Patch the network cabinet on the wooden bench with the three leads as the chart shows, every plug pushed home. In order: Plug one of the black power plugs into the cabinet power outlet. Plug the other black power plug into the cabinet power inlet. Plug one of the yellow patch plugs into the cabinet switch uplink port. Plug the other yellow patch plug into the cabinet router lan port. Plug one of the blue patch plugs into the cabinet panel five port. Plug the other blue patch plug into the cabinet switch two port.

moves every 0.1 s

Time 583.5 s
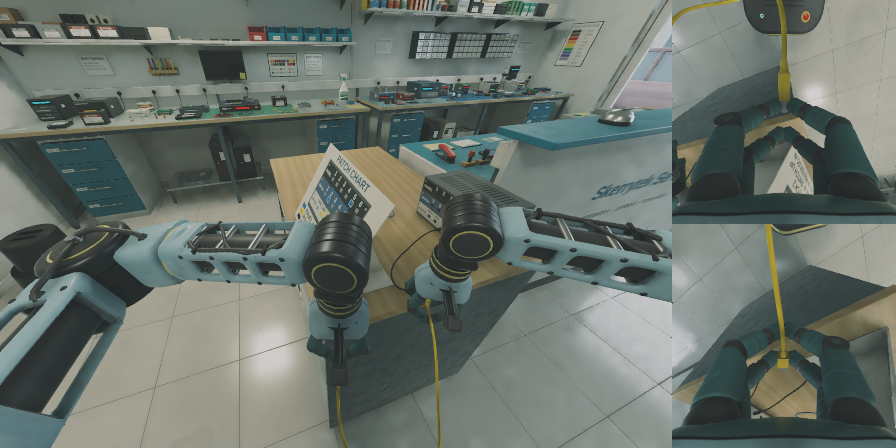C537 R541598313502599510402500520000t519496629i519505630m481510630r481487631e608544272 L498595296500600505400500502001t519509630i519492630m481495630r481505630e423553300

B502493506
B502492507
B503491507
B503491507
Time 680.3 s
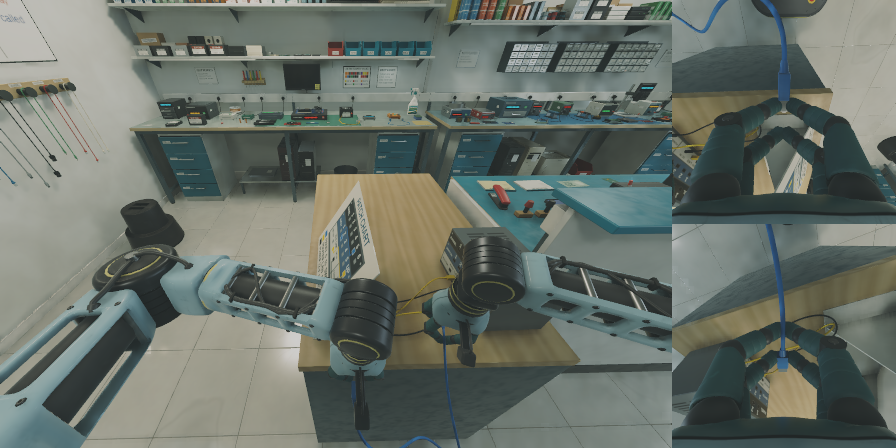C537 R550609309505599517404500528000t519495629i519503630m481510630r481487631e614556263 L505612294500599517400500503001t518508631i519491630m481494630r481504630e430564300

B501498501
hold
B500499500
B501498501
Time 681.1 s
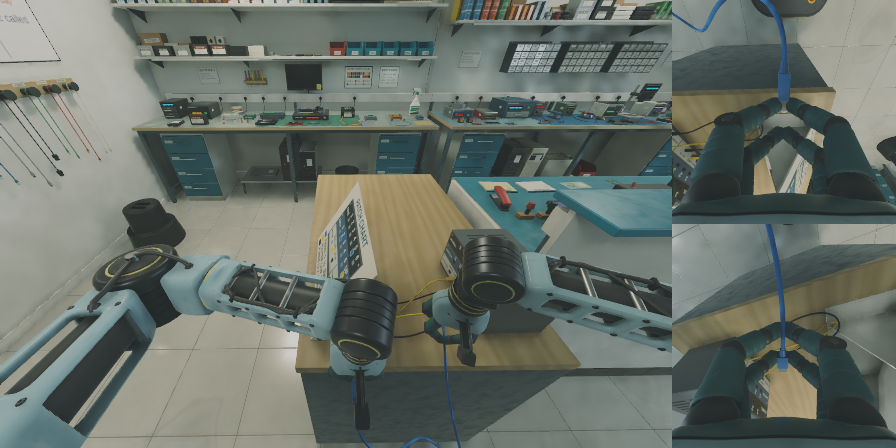C537 R550609309505599516404500528000t519495629i519503630m481510630r481487631e614556263 L505612294500599517400500503001t518508631i519491630m481494630r481504630e430564300

B503491504
B503491504
B503491504
B503490505
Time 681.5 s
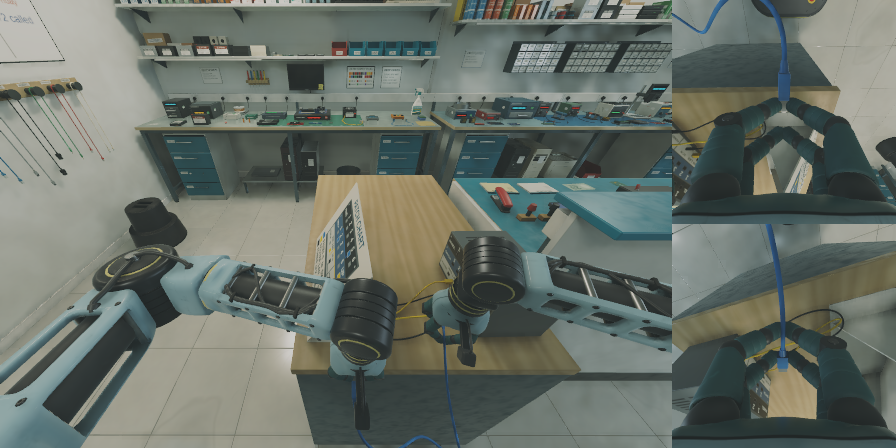C537 R550609309505599517404500528000t519495629i519503630m481510630r481487631e614556263 L505612294500599517400500503001t518508631i519491630m481494630r481504630e430564300

B503490505
B504490505
B504490505
B503490505
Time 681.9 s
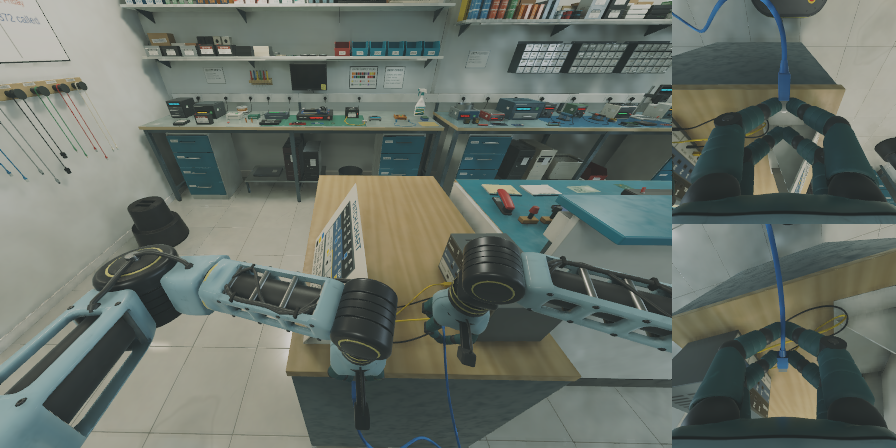C537 R550609309505599516404500528000t519495629i519503630m481510630r481487631e614556263 L505612294500599517400500503001t518508631i519491630m481494630r481504630e430564300

B503491505
B503492504
B502493503
B502494503
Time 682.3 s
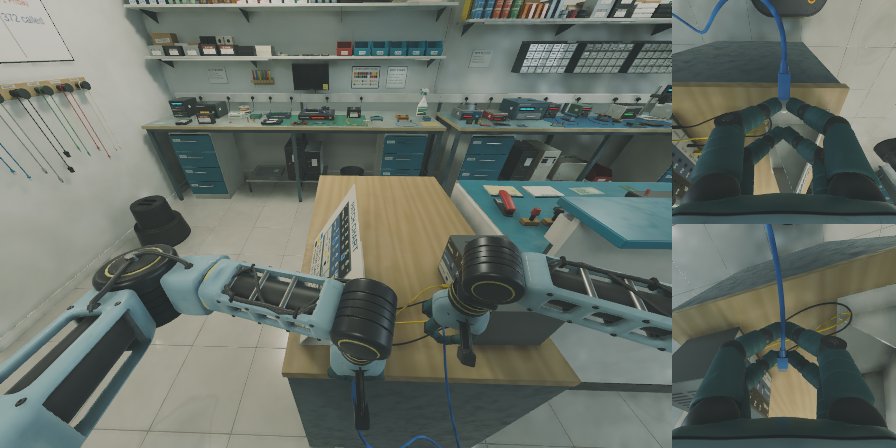C537 R550609309505599516404500528000t519495629i519503630m481510630r481487631e614556263 L505612294500599517400500503001t518508631i519491630m481494630r481504630e430564300

B502495503
B501496502
B501497501
hold
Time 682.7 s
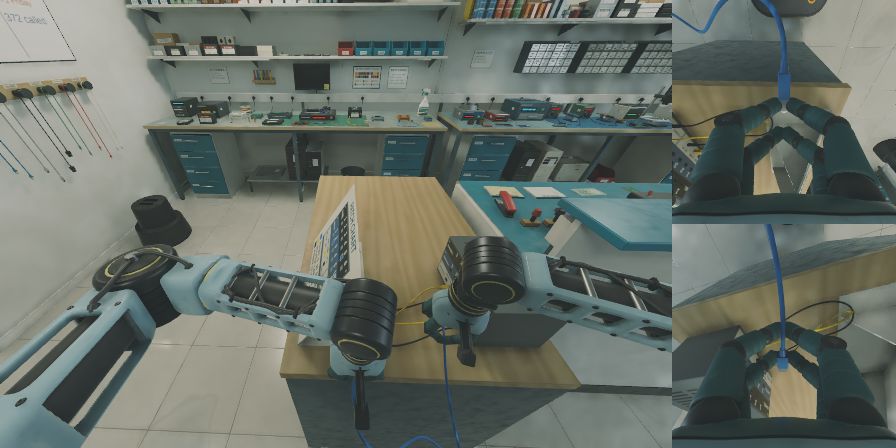C537 R550609309505599517404500528000t519495629i519503630m481510630r481487631e614556263 L505612294500599517400500503001t518508631i519491630m481494630r481504630e430564300

B501498501
B501497502
B502494503
B502492503
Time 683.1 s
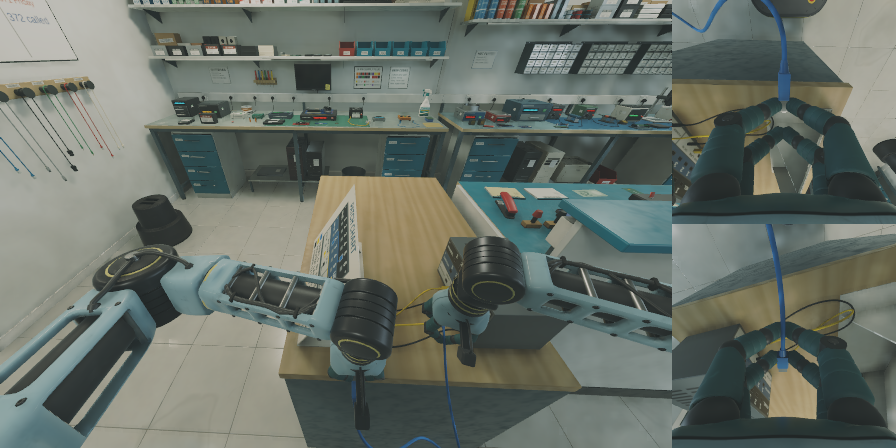C537 R551609309505599517404500528000t519495629i519503630m481510630r481487631e615556263 L505612294500599517400500503001t518508631i519491630m481494630r481504630e431564300

B503491504
B503492504
B502493503
B501495502
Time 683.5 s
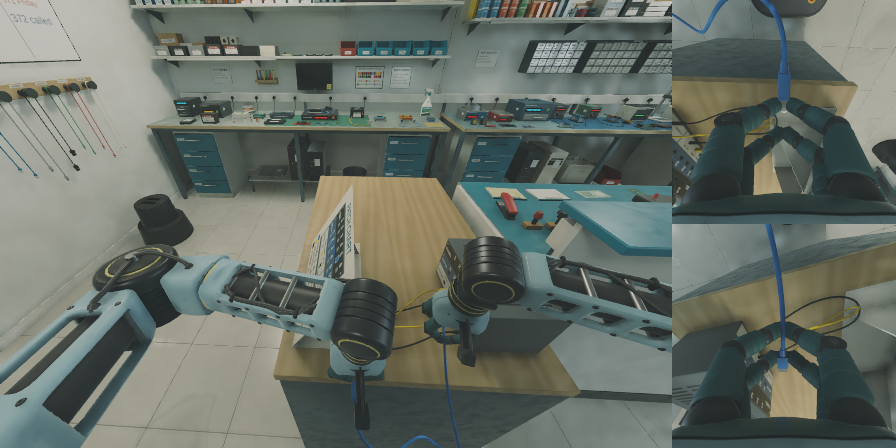C537 R550609309505599516404500528000t519495629i519503630m481510630r481487631e614556263 L505612294500599517400500503001t518508631i519491630m481494630r481504630e430564300

hold
hold
hold
hold
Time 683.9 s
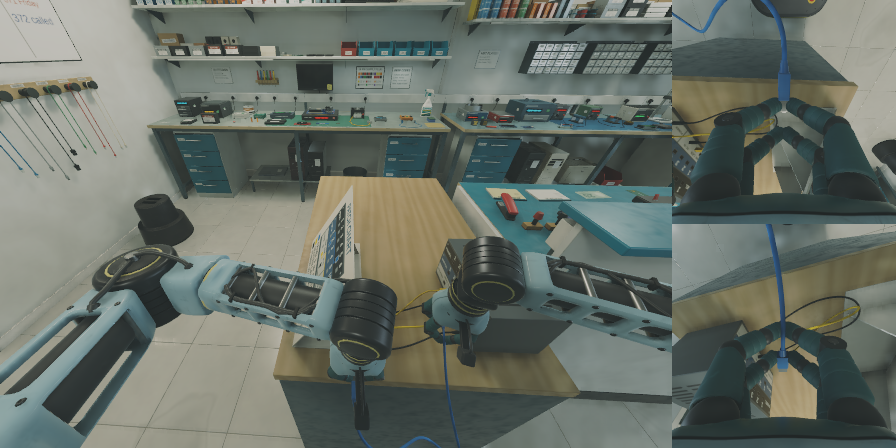C537 R550609309505599517404500528000t519495629i519503630m481510630r481487631e615556263 L505612294500599517400500503001t518508631i519491630m481494630r481504630e430564300

hold
hold
R500500501500503500500
R500501503500506499500
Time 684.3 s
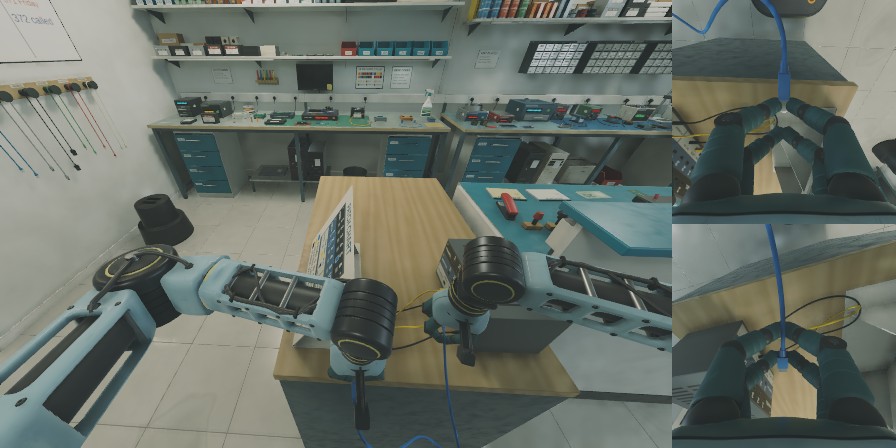C537 R550609309505599516404500529000t519495629i519503630m481510630r481487631e615556263 L505612294500599517400500503001t518508631i519491630m481494630r481504630e430564300

R502502507501512499500
R503504511501517498500
R505505515501522498500
R505506516501524498500
